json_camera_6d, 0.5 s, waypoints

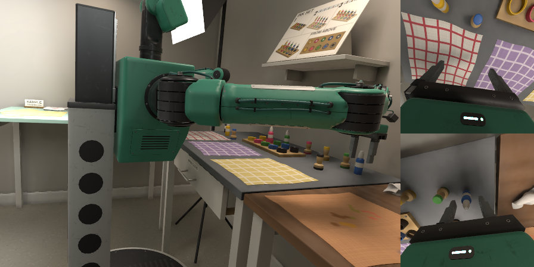R 552 81 878, -9 98 17, 33 19 -92, 55. L 85 -84 1300, -9 98 16, 42 19 -89, 110. Base. Camera 1040, 8 -98 -17
{"right": {"position": [0.552, 0.081, 0.878], "rotation": [0.939, 0.029, 0.344, 0.332, 0.189, -0.924], "gripper": 0.055}, "left": {"position": [0.085, -0.084, 1.300], "rotation": [0.905, 0.008, 0.424, 0.416, 0.186, -0.890], "gripper": 0.110}, "base": [0.000, 0.000, 0.000]}

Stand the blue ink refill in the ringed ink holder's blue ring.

{"right": {"position": [0.551, 0.087, 0.881], "rotation": [0.939, 0.025, 0.342, 0.331, 0.189, -0.924], "gripper": 0.053}, "left": {"position": [0.085, -0.084, 1.301], "rotation": [0.906, 0.007, 0.424, 0.416, 0.186, -0.890], "gripper": 0.110}, "base": [0.000, 0.000, 0.000]}
